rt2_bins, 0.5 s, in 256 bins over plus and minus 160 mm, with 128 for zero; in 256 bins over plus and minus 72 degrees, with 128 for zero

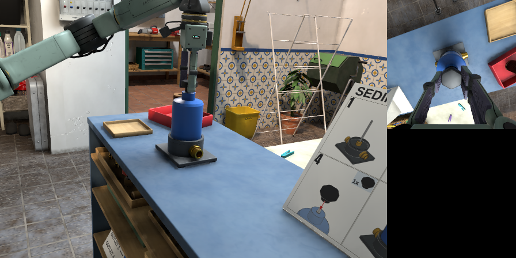R 691 -292 206, 0 1 -100, 55 84 1, 39. Base. Camera 78 -919 371, 68 66 -32, 71 -70 7

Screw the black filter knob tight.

0 128 128 128 128 127 26 193 128 128 128
